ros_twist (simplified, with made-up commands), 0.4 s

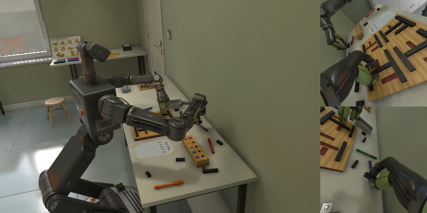R 560 -206 78, 5 3 -100, 61 79 5, 10, tips 15 34 125, 24 58 126, 6 59 125, -10 41 56, -22 41 51. L 489 95 55, -1 -2 -100, 28 96 -2, 26, tips 14 -26 124, 24 -67 126, 7 -67 126, -10 -41 61, -22 -39 55. Base. Camera -311 -1300 832, 45 79 -42, 85 -52 -7

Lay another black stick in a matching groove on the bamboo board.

right_twist: {linear: {x: -0.056, y: 0.232, z: 0.038}, angular: {x: 0.04, y: -0.11, z: 0.23}}
right_gripper: {position: 0.000}
right_thumb: {thumb_x: 0.000, thumb_y: 0.000, thumb_z: 0.000}
right_index: {index_x: 0.000, index_y: 0.000, index_z: 0.000}
right_middle: {middle_x: 0.000, middle_y: 0.000, middle_z: 0.000}
right_ring: {ring_x: 0.000, ring_y: 0.000, ring_z: 0.000}
right_little: {little_x: 0.000, little_y: 0.000, little_z: 0.000}
left_twist: {linear: {x: -0.039, y: 0.198, z: 0.060}, angular: {x: 0.04, y: -0.01, z: 0.00}}
left_gripper: {position: 0.027}
left_thumb: {thumb_x: 0.000, thumb_y: 0.000, thumb_z: 0.000}
left_index: {index_x: 0.000, index_y: 0.000, index_z: 0.000}
left_middle: {middle_x: 0.000, middle_y: 0.000, middle_z: 0.000}
left_ring: {ring_x: 0.000, ring_y: 0.000, ring_z: 0.003}
left_little: {little_x: 0.002, little_y: 0.000, little_z: 0.003}
cmd_vel: {linear: {x: 0.000, y: 0.000}, angular: {z: 0.000}}
